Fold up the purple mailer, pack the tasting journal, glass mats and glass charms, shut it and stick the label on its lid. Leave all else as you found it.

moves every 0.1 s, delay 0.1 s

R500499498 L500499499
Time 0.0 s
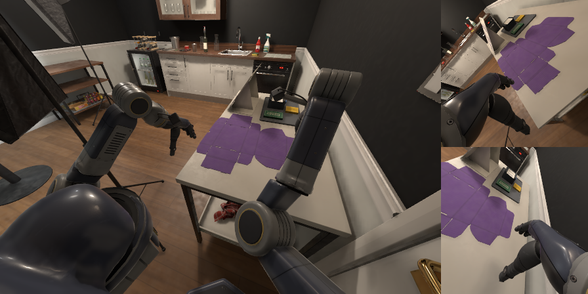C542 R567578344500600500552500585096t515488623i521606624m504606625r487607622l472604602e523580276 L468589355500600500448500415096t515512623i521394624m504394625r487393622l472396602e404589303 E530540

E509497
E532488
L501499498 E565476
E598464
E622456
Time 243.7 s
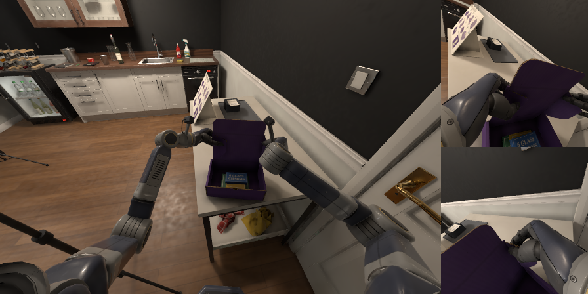C542 R551599367479559578596500526000t515542624i520554625m505553625r487552622l473551609e595600285 L504604375586550492492498400003t514462623i519445625m505444624r488444622l473444609e436621289 E503540

R495499499500519501500e471494523
R495499499500519501500e471494521
R494498500501519500500e463505515
R493496501502516501500e447531502
R496499499501512501500e442543490
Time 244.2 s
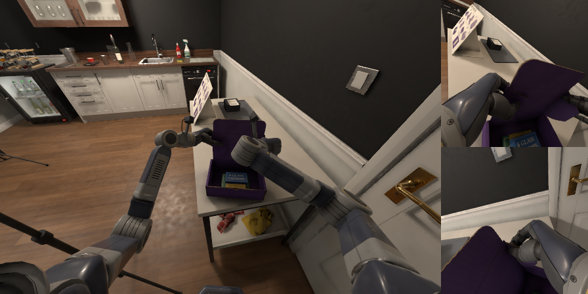C542 R549599368507559581600500491000t515542624i520554625m505553625r487552622l473550609e575604294 L504604375586550493492498400003t514462623i519445625m505444624r488444622l473444609e436621289 E503540

R499502497499510499500e454530490
R499501498500510499500e464515494
R500500499501505500500t503520492i500489496m500495498r500497499l500499500e475512493
R502500499501495500500t501500500i500499500m500499500r500499500l500499500e490515488
R504500499500489501500t500498500i500501500m500501500r500501500l500501500
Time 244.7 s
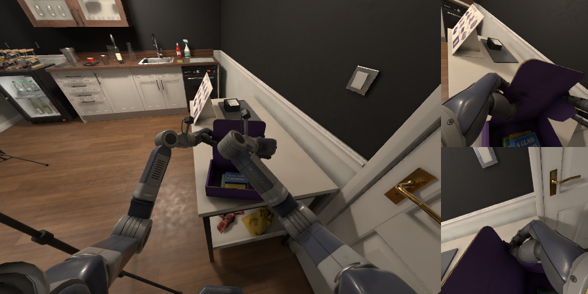C542 R549599367517559579598500479000t515542624i521554626m505554625r487553622l472551610e559615288 L504605375586550492492498400003t514462622i519444625m505444624r488444622l473444609e436621289 E503540

R504500499500487501500t500497499i499503499m500503499r500503500l500502500
R504500499501487500500t500498499i499504499m500504499r500505500l501501499
R503500499501487500500t500492500i500508500m500508500r500509500l500510499
R504500499500486501500t500485500i501513501m500514501r500514500l500522499 Li501521490l499501499
R505499498500485501500t500488500m499510500l501522499
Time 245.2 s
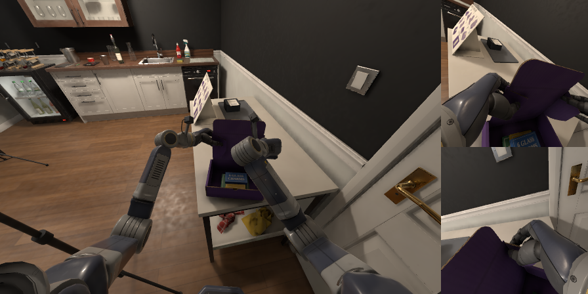C542 R550600368497559580600500504012t515534624i520561625m505561625r487561622l473558609e565621282 L504605375586550492492498400003t514462623i519445625m505444624r488444622l473444609e436621289 E503540

R506499496500484500500t500495500i501504500m499504500r500505500l501513499
R507499495501483500500t500493500i500507500m499506500r500507500l500506500
R509499494501482501500l499502501
R509499494500482501500
R512499490500483500500t500495500i500504500m500505500r500504499l499502500 Lt504468484m499512494l501501500
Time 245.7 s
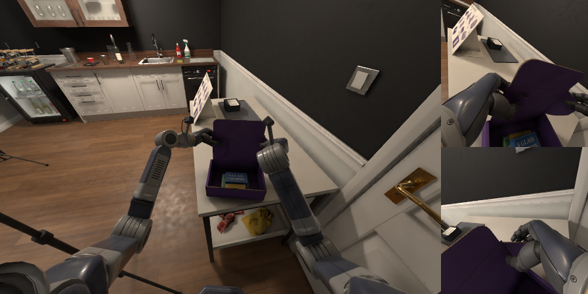C542 R553599365468559574592502538039t515520624i521574626m504574625r487574622l473578609e572627271 L504605375586550492492498400003t515462623i520445625m505444624r488444622l472444609e436621289 E503540

R517499482500485500500t500495500i500504499m500505500r500505500l500503500
R524499472500488501500
R530499465500490501500i500502500 Lm502510494
R525499470501493500500
R511499485
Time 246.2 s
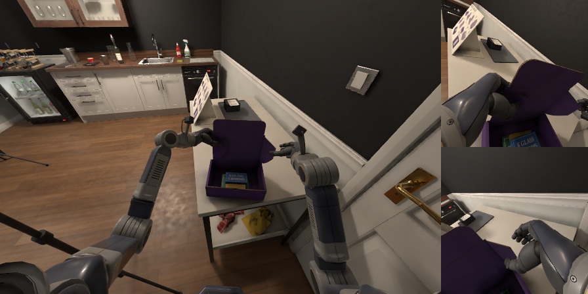C542 R564599351453558566582502557048t514515624i521579625m504578625r487579622l473581609e574633256 L504604375586550492492498400003t514462623i520445625m504444624r488444622l472444609e436621289 E503540

R502499496
hold
hold
R501502504499492501500
R503504509498484502500
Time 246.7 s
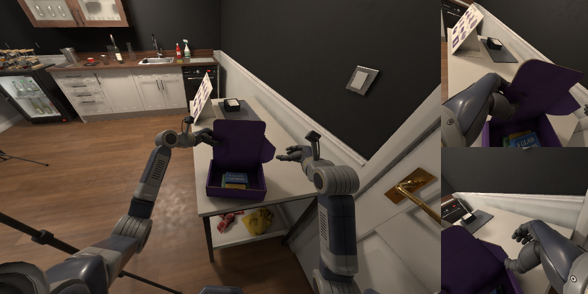C542 R565599351452559565581502559048t514515624i521579626m504578625r487579622l473581609e575633256 L504605375586550492492498400003t514462623i520444625m504444624r488444622l473444609e436621289 E503540

R506504510499481502500e517493503
R505503510500481502500
R504503510499481502500
R504503510499481502500
R504504510499482503500
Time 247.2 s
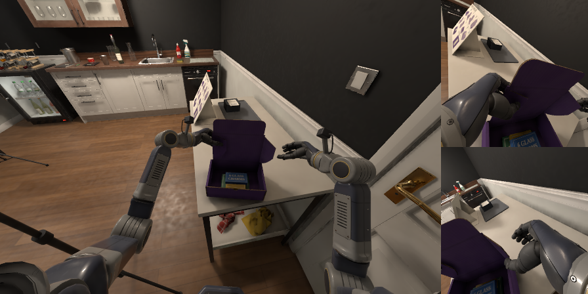C542 R566602356428557539552507585048t514515624i521579626m504578625r487579622l473581609e584628259 L504605375586550492492498400003t514462623i520444625m504444624r488444622l473444609e436621289 E503540

R504504510499482503500
R503503510500482502500
R502503510500482502500 Lm500512494
R502503510499481502500
R502503511499482502500
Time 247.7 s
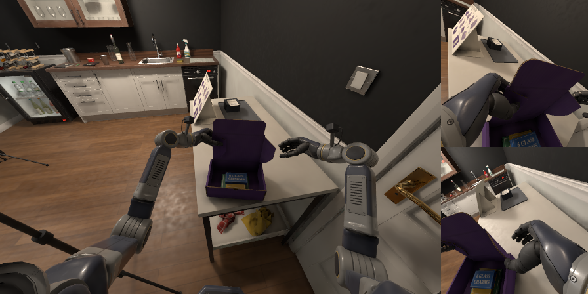C542 R568604361417554514522509597048t514515624i521579626m504578625r487579622l473581609e591620268 L504605375586550492492498400003t514462623i520445625m503444624r488444622l473444609e436621289 E503540

R498503513499485502500 Lm502510495
R492502515500489501500
R485501518500494500500
R479501519500499500500 Lm501511494
R476499505503505501500
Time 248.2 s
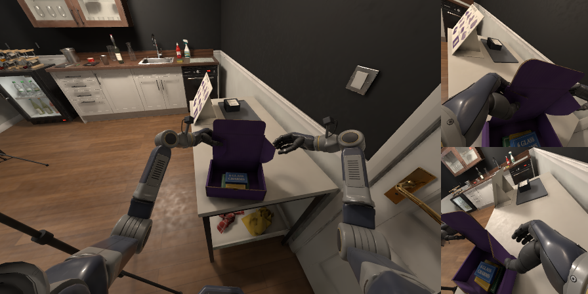C542 R564605369415552495500511599048t514515624i521579626m504578625r487579622l473581609e591611278 L504605375586550492492498400003t514462623i520445625m503444624r488444622l472444609e436621289 E503540

R476498489506510502500e489526479
R476498485505508502500t501500500
R476498490t501504500i500496500m500496500r500495500l500496500
R481499497t501505500i500495500m500495500r500494500 Ll499500500
R487500500i500495500m500495500r500494499l500496500
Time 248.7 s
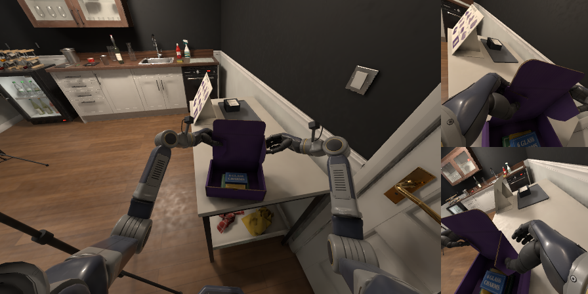C542 R551605367414550506510505599043t514518624i521577626m504576625r487577622l473579609e586620272 L504604375586550492492498400003t514462623i520445625m502444624r488444622l472444609e436621289 E503540

R490500500t501504500i500494500m500495500r500494499l500496500
R491499500i500494500m500495500r500494500l500496500
R491499501t501503500i500494500m500495500l500496500 Lm502511494l501501500
R491499501t501503500i500494500m500495500r500495500l500495500
R491500502t501504500i501500500m500495500r500495500l500495500
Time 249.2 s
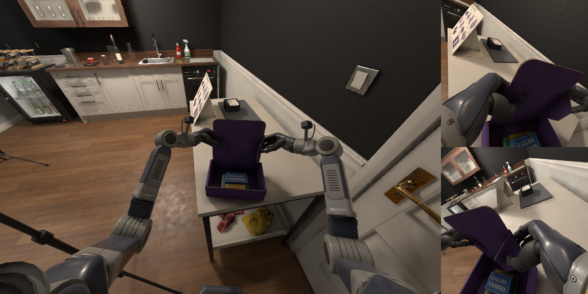C542 R547605368414550506510505599031t514522624i521568626m504569625r487568622l473572609e585621273 L504604375586550492492498400003t514462623i520445625m503444624r488444622l472443609e436621289 E503540

R491500503t501499501m500495500r500494500l500495500
R491500503t501506499i500495499m500499499r501499500l500493500
R490499503i499493499m500500499r501498499
R490499503t502508499i499493499m500499500l500495500
R492499503i500496499m500499500r500499500
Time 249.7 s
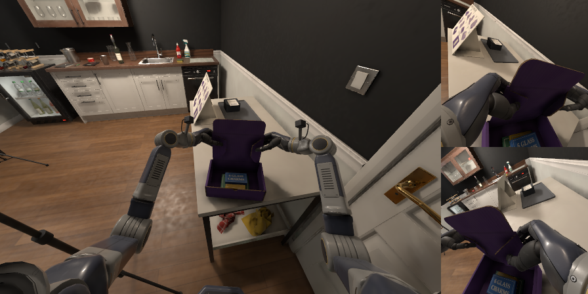C542 R542605370414550506510505599022t513526623i521562625m504565625r488563621l473563609e583620274 L504604375586550492492498400003t514462623i520445625m503444624r488444622l472443609e436621289 E503540

R495499502m500498500l500498500
R497499501t502505499i500496499m500497499l500498500
R497499501t502507499r500499500l500498500
Rt502508498i500496499m500497499l500498500
R498499501t502508498i500496499l500498500
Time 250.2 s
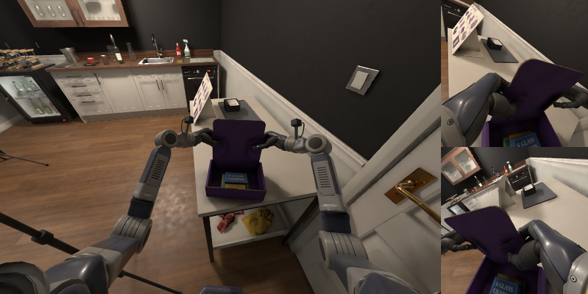C542 R540605371414550506510505599012t515533623i521558624m504561624r488562621l473559609e583620275 L504604375586550492492498400003t514462623i520444625m503444624r488444622l472444609e436621289 E503540

Rt501507498i500495499m500497500r500499500l500498500
R499499500t501507498i500495499
R499499499t501507498i500494499m500497500r500499500l500499500
Rt502509498i500494499r500498500l500499500
Rt502511497i500493498m500498499l500498500
R499500497501499500500t502512496i499491497m500497499l500498500 L501500497501501500500
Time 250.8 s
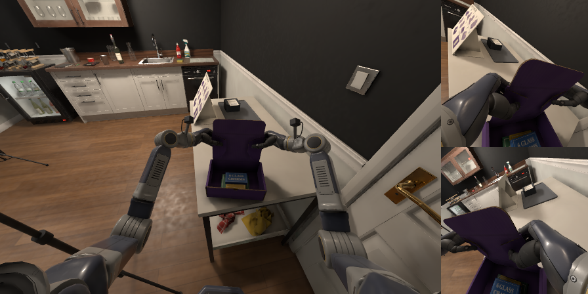C542 R540605372414550506510505599005t514536623i521555624m504557624r488560621l473557609e583619275 L504604375586550493492498400003t514462623i520444625m503444624r488444622l472444609e436621289 E503540

R498500490508498499500t502514495i499490496m500496499r500498499l500498500 L501500490508502500500
R497500483515497499500t502515495i499489496 L501501482514504499500
R497502479518496499500t502516495i499488496m500496499l500498500 L500502478517505499500t503469484r500502500l501502499
R496503479519496498500t503518494m500496499 L501503479518505499500
R496505479519496497500t503520493i499486495m500495499l500498500 L501505480518505500500
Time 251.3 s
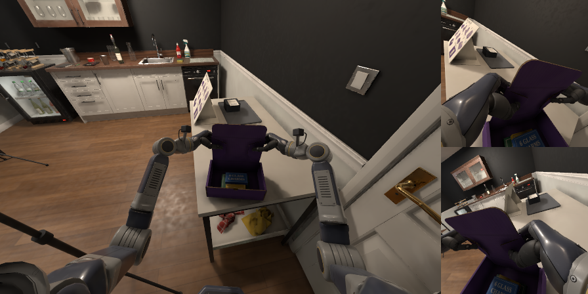C542 R540605366414550513506483598004t514536623i520555625m504555624r488558620l472554610e579628266 L503605369587550498487519403003t514462623i520444625m503444624r487444622l473445609e436628279 E503540

R496507479519495497500t503521492i500485494m500494498l500498500 L501507480518505500500
R496509480518495497500t503522491i500483493m501493497r500499500 L501509480519504500500
R496511480518496497500t503523490l501498499 L501510481519504501500
R495512481518496496500 L501511482518504501500
R495513482518495495500t503525489i498482492m500493497r500499500 L501513483518504501500
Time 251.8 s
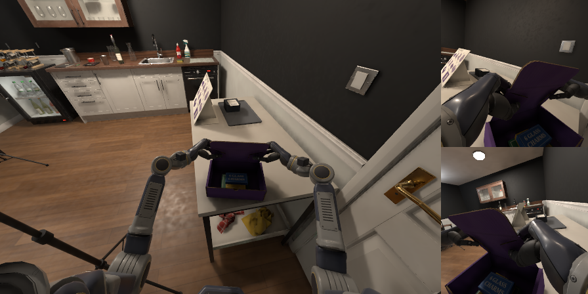C542 R539609357416549526498450587003t515536623i522555625m505555624r488557620l473552609e571635253 L502609360587549509480551416003t514463623i520445625m503445624r487445622l473446608e439635265 E503540

R495515483519495495500t503527488 L501514484518504502500
R496515484517496496500t502521492i498486494m500495498 L501514486517503502500
R496510490510497497500t500508497i498495498m500499499 L501509492511502501500
R496505495t499500500i499501500m500501500r500501500l500501500
R496503498500498498500t500498500i500503500m500503500r500503500l500503500
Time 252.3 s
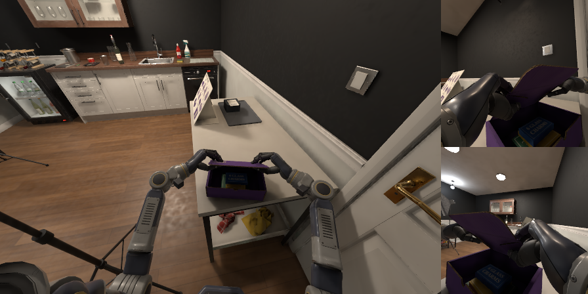C542 R538614351418547534489430570005t515535624i522555625m504555624r488556620l473552609e566637247 L502614354587546518476571433003t514463623i520445624m503445623r487445622l473446608e442638258 E503540

R497502498499498498500t500497500i500503500m501504500r500505500l500504500
Rt500496500i500503500m501504500r500505500l500505500
R500501498499498499500t500494500i500508500m500508501r500506501l499510500 L502501499
R511499496497497497500t501495500i499508500l500508500
R525495494496497496500t501496500i498507499r500503501l500509500
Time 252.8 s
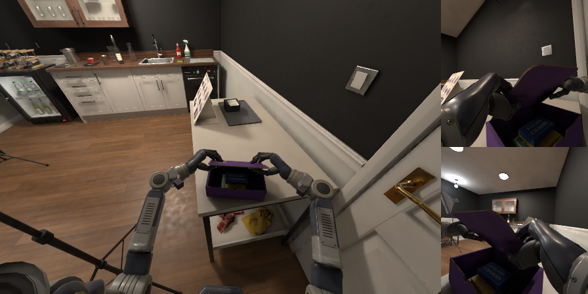C542 R538615350419549530485432571021t514527624i522563626m505563625r488563621l473561609e568637249 L502614354587546518476571433003t514463623i520445624m503445624r487445622l473446608e442637258 E503540

R538489491497497496500t501498500i499501500e521493509
R541485488497498496500t501495500i500503500m500504500r500505500l499508500
R531478486498502494500t500488500i500511500m500512500r500511500l499514500 Lt503467483r500502500
R515471487498506492500t500488500i500514500m500515500r500512500l500513500
R500465489498511490500r500512500l501508500 L500501499
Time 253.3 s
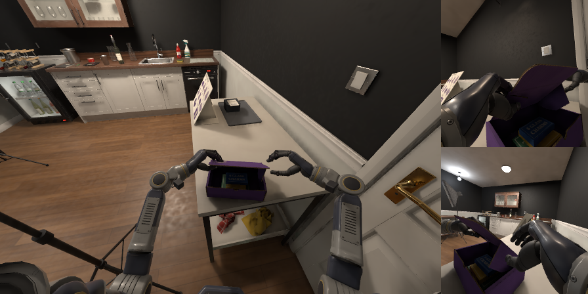C542 R555607344424559527479437575041t515517624i521574625m504574625r488573622l472576609e576634251 L502614354587546518476571434003t514463623i520445624m503445624r487445622l473446608e441637257 E503540

R490461490499514489500t500497500l500504500
R485461490500514489500l500503500
R483464491500514489500 Lm501509496r500503499
R479471493499514489500
R474480495499514489500
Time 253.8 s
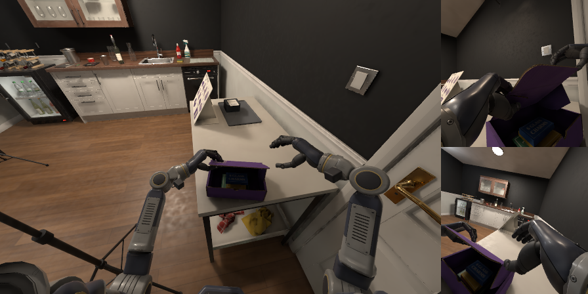C542 R550588340447573543487443581054t515512624i521581625m504582625r488582622l473583609e581631257 L502614354587546518476571434003t514463623i520445625m503445624r487446622l473446608e442637258 E503540

R468491499499514489500
R463498501500514489500
R461502502500514489500e491489528
R461504503500514489500
R461504503499514489500
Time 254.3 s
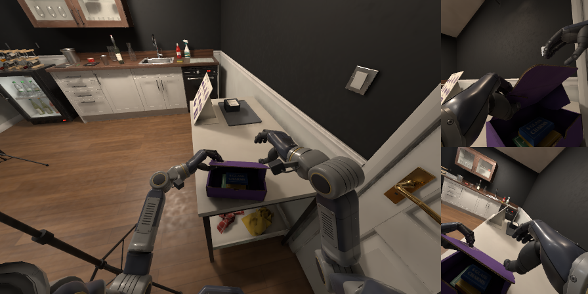C542 R530586341478583552498447585054t515512624i521581625m504582625r488582622l473584609e577625272 L502614354587546518476571434003t514463623i520445624m503445624r487446622l473446608e442637257 E503540

R461504503499514489500
R461504503500514489500
R463504503500513490500
R477502501500508494500
R493500500
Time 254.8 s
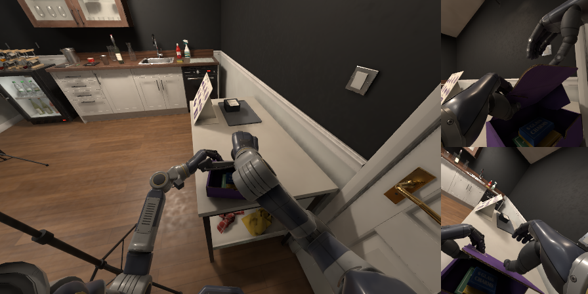C542 R513588343505585552508447585054t515512624i521581625m504582625r488582622l473584609e563615289 L503614353587546518476571434003t514463623i520445625m503445624r487446622l473446608e442637257 E503540

hold
hold
hold
hold
R501500499
hold
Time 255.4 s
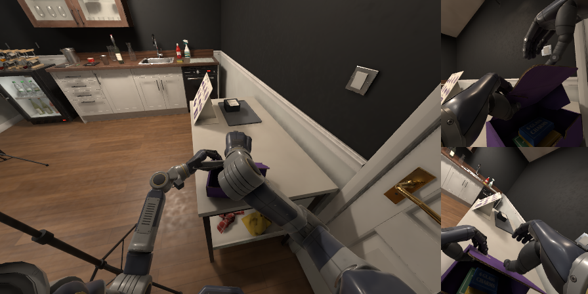C542 R513589343505585552508447585054t515512624i521581625m504582625r488582622l473584609e562615289 L502614354587546518476571434003t514463623i520445625m503445624r487446622l473446608e442637257 E503540

hold
hold
R501507492
R502515484501501500500
R501518482503501500500e508516482
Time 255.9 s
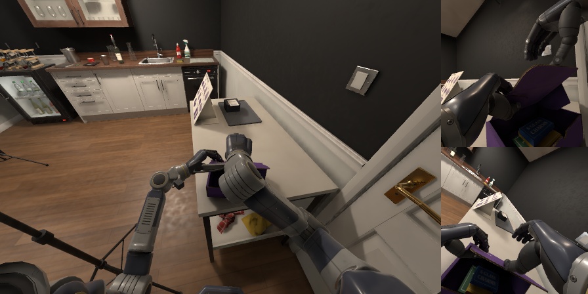C542 R513593339505584554509446584051t516515624i521581625m504582625r488582622l473584609e563618286 L502614353587546517476571434003t514464623i520446624m503445624r487446622l473446608e442638257 E503540

R500520483505500499500e511518478
R500522486507500499500t499495501e512521472 Lt502466482i499518491m501508496r501504499
R500525490507500499500t498493501e512522468
R500526496507500499500t497492501e513520465 Lt504464481i499513493r501506498l499500500
R500527502506500499500t496490500e512517465 Lt506463481i497506497r501507497
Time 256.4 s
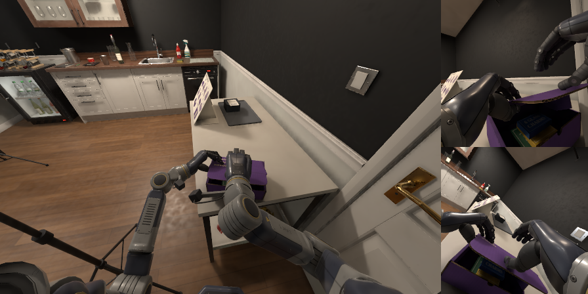C542 R513603335506577563508437577048t517519624i521581625m504582625r488582622l473584609e569628271 L503615354587547518476571434004t510467624i524452622m503446624r487444623l473444609e442638257 E503540

R500527509504500499500t496488500e510512471 Lt508462481i497502499
R501524514503500499500t496488500e509508480 Li497503499
R502520517503500499500t497488500e508504487 Lt509461481i498507497r501507497l500502500
R502515518504500499500t498491500e507502492 Lt509462481i498510496
R502508512e504501496 Li498514493
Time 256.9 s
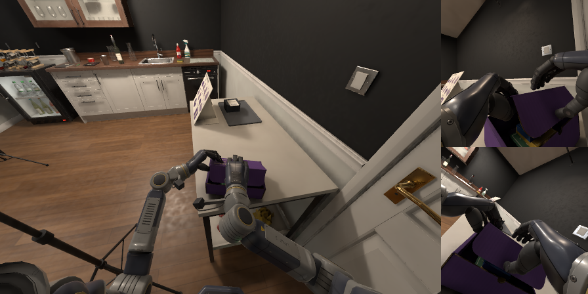C542 R513613342507573568507432573061t512506624i521581625m504582625r488582622l473584609e572632262 L502614354587546518476571434003t512464623i521447624m503446624r487445622l472446609e442637257 E503540

Rt501500500e502501499 Li499516492r501504498l500501500
R501501501501500500500t501501500 Li500518491
Rt501503500 Li502519491m501507497
Rt502504500 Lt509464481i501517492l500501500
R500500500t502505500 Li498514494r500503499
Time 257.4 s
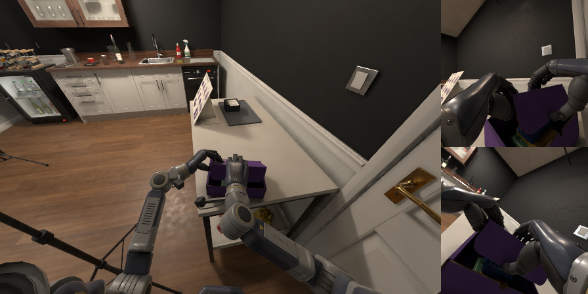C542 R514614343507572569507431572059t513508624i521581625m504582625r488582622l473584609e573632261 L502614354587546518476571433003t511465623i519447624m504446624r487446622l472447609e442637257 E503540

Rt502505500 Lt509464481i499516493
Rt503505501 Li500517492l500501500
Li496514494
Rt504505501
Rt504505500 Li498516493
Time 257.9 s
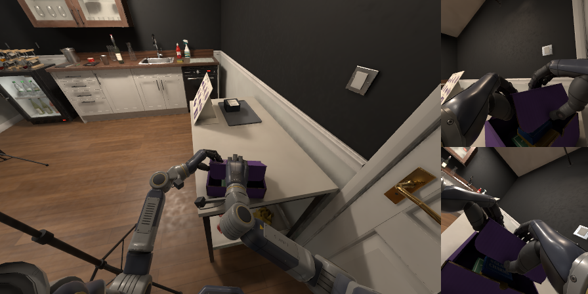C542 R514614343507572569507431572055t514511625i521581625m504582625r488582622l473584609e573632261 L502614354587546518476571433003t512464623i520446625m504446624r487446622l473448609e442637257 E503540

Li500518491
R499506503497499500500 L502503496503501501500
R499514507490498501500 L502507494507501502500t508464481i498516492
R499516508486498501500t504503500 L501510494510500502500i501519491
R499512506485499501500 L501511494511500501500
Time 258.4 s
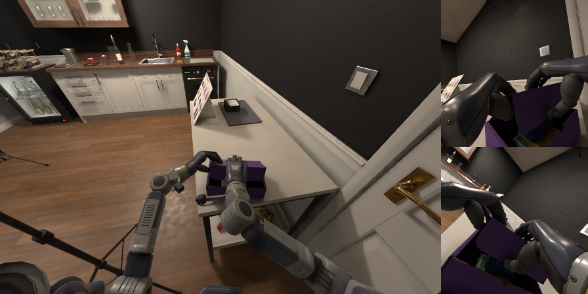C542 R513619345505582557506443582055t514512624i521582625m504582625r488582622l473584609e572631264 L502617353586545523476578442003t513464623i521446624m504446624r487446622l473448609e443638255 E503540

R499508503484500501500t505503500m499499500 L501511493511500501500i498516493
R500506503484500501500 L501511493511500501500t509464480i499517492
R500506503484500501500t502504500i500498500 L501511494511500500500
R500506503484500501500t501505500m500498500e497487522 L501511494510500500500
R500504502488500501500t499507500m501499500r500495500l500495500 L502508494508501500500i493511495
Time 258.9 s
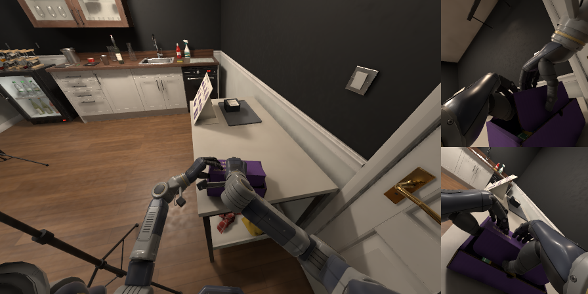C542 R513623345503594534507466594058t518509625i521581625m503582625r488582622l473584609e570625275 L501622351586539532477587457003t517465624i528448624m504447624r487447621l473448609e445639250 E503540

R501501501494500501500t498511499i500498500m501498500
Ri500499500 Li493513494
Lt506465481i496518492
Ri500498500m500497500
L501501499i499520491
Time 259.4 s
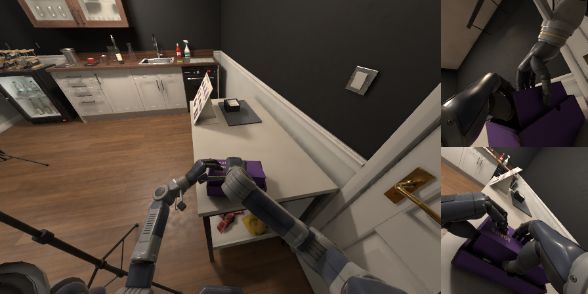C542 R513623345502595530508470595057t517510624i521581625m504583625r488578622l473579609e570624277 L502622350587537533477589461003t515463623i518445625m504445624r487446622l473448609e445639251 E503540

Rt499509500 Lt506466482i501520490m501507497
L501501499499500501500t503483493i500510496m500503498r500501499
L502500498t499500500i496500500m499500500r500499500
L502500498498500501500t499501500i497498500m500498500r500498500l500498500
L502500499t500502500i498497500m500497501r500497500l500496500
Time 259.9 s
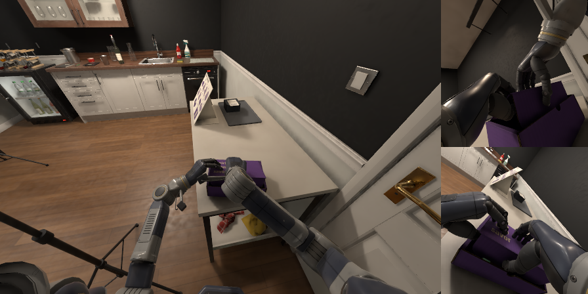C542 R513623345502596530508470595057t517510625i521581625m503583625r488578622l473579609e570624277 L502622350586538532476588460007t514466624i519444625m503444624r487445622l473448609e445639250 E503540

L502499500498500500500t501503499i499496500m500496500r500496500l500495500
Lt501506500i500492500m500492500r500491500l500491500
L498498499498500501500t501505500i502493500m501493500r500491500l498488500
L493498498t501504501m501495501l500492500
L485497497498500503500r501498500l500494500
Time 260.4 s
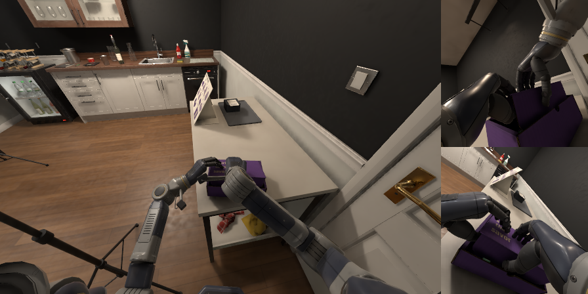C542 R513623345502596530507470595057t517510625i521581625m503583625r488578622l473579609e570624277 L501622350586540531475587457024t514474624i520435625m504435624r487434621l472434609e445639250 E503540

L477496496497501505500t501499501i501500501
R501503498497500500500 L468493494497502505500t501497500
R501506493495499500500 L460490490498501504500i501500500
R501508490494499500500 L463491487498500507500t500498500
R501509487494500500500t500508499m500494499 L475493484498499512500
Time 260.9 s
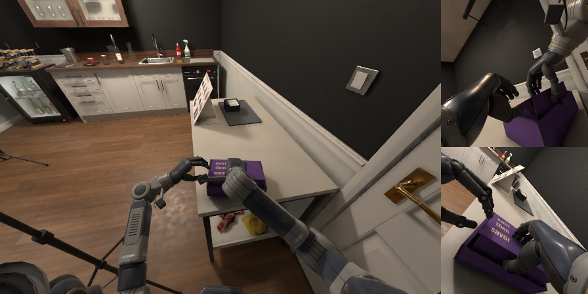C542 R513625342502597524507476597054t516513625i521582625m504585625r488577622l473579609e570625276 L482619345581552528464581453023t515473625i521435625m504435625r488434621l472432609e443639250 E503540

R501509487494500500500t499507499i500496500m500495500 L485495484497498515500
R500509488495500501500t499507499i500495500m500494500r500499500l500498500 L491497484496497517500
R500509490496500501500t499495500i500501500m501500500r500505500l500504500 L494498484497497518500
R500508492497500500500i500503500 L494498483497497518500
R500505495l500505500 L496498487497497513500
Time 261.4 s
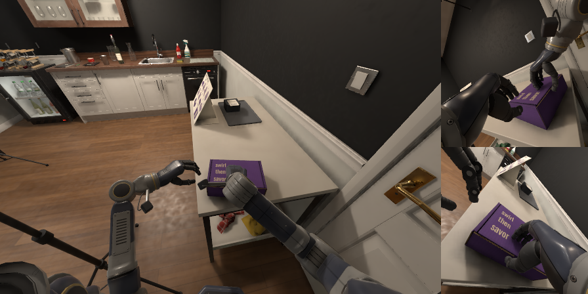C542 R513630337501598517507483598052t515514624i521581625m504582625r488581622l473582609e569627273 L476618337558576529444563446023t515472625i521435625m504435625r488434621l472432609e443639248 E503540

L499498494499499506500
L500499498
Rt500499500m500498500
hold
Rm499498501 L500499499500500501500
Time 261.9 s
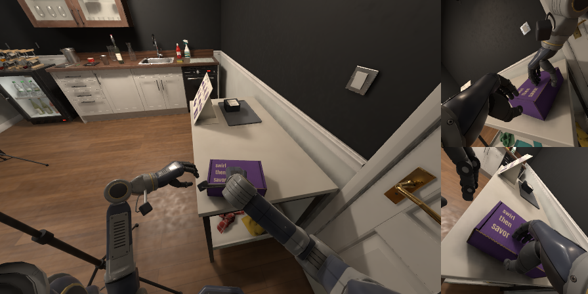C542 R513630337502598517507483598054t515513624i521582625m504582625r488582622l473584609e569627273 L476618336556578529443561446023t515472625i521435625m504435625r488434621l472432609e443639249 E503540

L499499494499499506500
L498499489498497512500
R500501499 L496498486498496516500
R501502499m500498500 L495498485497496517500
R501503499 L496499489498498512500
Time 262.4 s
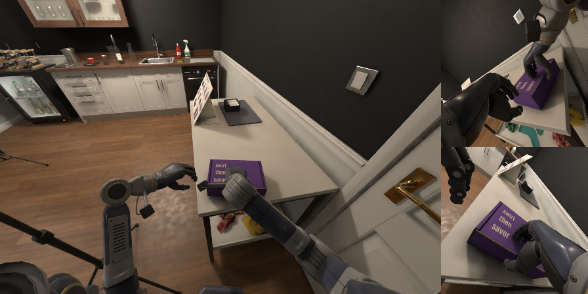C542 R513630337501598518507482598054t515512624i521582625m504582626r488582622l473584609e569627273 L473618331536589528434546441023t515472625i521435625m504435625r488434621l472432609e442639250 E503540

L498499495499499505500
Rm500498500 L500499499
hold
hold
hold
R500502499
